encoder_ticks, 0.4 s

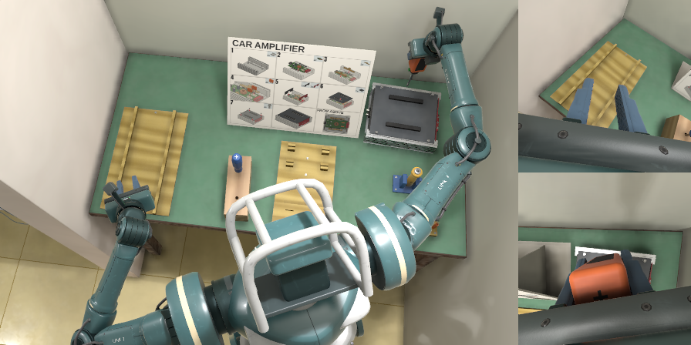R joints 81 66 -74 52 -98 72 -1, 553 -616 242, 36 -9 -93, -23 -97 1, 42. L joints 9 53 -5 141 -149 81 41, 454 287 282, 81 -1 -58, -1 -100 0, 30. Torso joints 466. Base. Camera -93 105 1539, 34 -11 -93, -35 -94 -2
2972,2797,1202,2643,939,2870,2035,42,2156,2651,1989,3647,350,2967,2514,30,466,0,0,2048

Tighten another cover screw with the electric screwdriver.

2948,2882,1204,2675,929,2858,2120,32,2153,2652,1991,3647,351,2965,2514,30,466,0,0,2048
